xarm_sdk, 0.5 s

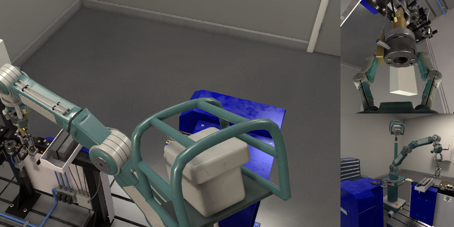R 648 -136 1208, 28 -20 -94, 62 78 2, 50. Base. Camera -130 546 2109, 25 -67 -70, -94 -35 0
arm.set_servo_cartesian([648.4, -135.7, 1207.8, 178.8, 20.1, 141.1])
arm.set_gripper_position(612)
base.move(0.0, 0.0, 0.0)

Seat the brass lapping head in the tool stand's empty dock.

arm.set_servo_cartesian([664.1, -92.9, 1115.1, 178.8, 20.2, 142.0])
arm.set_gripper_position(494)
base.move(0.1, -0.1, 0.0)
